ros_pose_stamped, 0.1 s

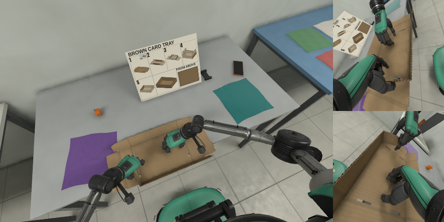R 426 16 817, 0 0 -100, 7 100 0, 48, tips 15 15 124, 21 78 125, 4 78 125, -12 78 122, -28 80 109. L 381 219 852, -1 0 -100, -57 82 1, 31, tips 14 -17 124, 15 -84 125, 6 -44 75, -10 -40 66, -21 -39 60. Base. Camera 201 111 1601, 49 -15 -86, -34 -94 -4
right_pose: {position: {x: 0.4262, y: 0.0163, z: 0.8173}, orientation: {x: 0.036, y: 0.999, z: -0.001, w: 0.001}}
right_gripper: {position: 0.0479}
right_thumb: {thumb_x: 0.0148, thumb_y: 0.0150, thumb_z: 0.1244}
right_index: {index_x: 0.0210, index_y: 0.0775, index_z: 0.1249}
right_middle: {middle_x: 0.0040, middle_y: 0.0783, middle_z: 0.1251}
right_ring: {ring_x: -0.0123, ring_y: 0.0781, ring_z: 0.1218}
right_little: {little_x: -0.0277, little_y: 0.0801, little_z: 0.1089}
left_pose: {position: {x: 0.3815, y: 0.2195, z: 0.8515}, orientation: {x: 0.299, y: -0.954, z: -0.002, w: 0.004}}
left_gripper: {position: 0.0313}
left_thumb: {thumb_x: 0.0143, thumb_y: -0.0175, thumb_z: 0.1243}
left_index: {index_x: 0.0149, index_y: -0.0837, index_z: 0.1254}
left_middle: {middle_x: 0.0063, middle_y: -0.0439, middle_z: 0.0745}
left_ring: {ring_x: -0.0099, ring_y: -0.0400, ring_z: 0.0663}
left_little: {little_x: -0.0214, little_y: -0.0391, little_z: 0.0598}
base: {forward: 0.0000, left: 0.0000, turn_left: 0.000}

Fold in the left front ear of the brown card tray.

right_pose: {position: {x: 0.4254, y: 0.0139, z: 0.8092}, orientation: {x: 0.037, y: 0.999, z: -0.003, w: -0.002}}
right_gripper: {position: 0.0458}
right_thumb: {thumb_x: 0.0166, thumb_y: 0.0168, thumb_z: 0.1245}
right_index: {index_x: 0.0210, index_y: 0.0773, index_z: 0.1257}
right_middle: {middle_x: 0.0040, middle_y: 0.0772, middle_z: 0.1251}
right_ring: {ring_x: -0.0123, ring_y: 0.0783, ring_z: 0.1218}
right_little: {little_x: -0.0278, little_y: 0.0803, little_z: 0.1089}
left_pose: {position: {x: 0.3735, y: 0.1925, z: 0.8502}, orientation: {x: 0.299, y: -0.954, z: -0.001, w: 0.003}}
left_gripper: {position: 0.0301}
left_thumb: {thumb_x: 0.0148, thumb_y: -0.0173, thumb_z: 0.1244}
left_index: {index_x: 0.0149, index_y: -0.0786, index_z: 0.1254}
left_middle: {middle_x: 0.0063, middle_y: -0.0439, middle_z: 0.0746}
left_ring: {ring_x: -0.0100, ring_y: -0.0400, ring_z: 0.0665}
left_little: {little_x: -0.0205, little_y: -0.0391, little_z: 0.0598}
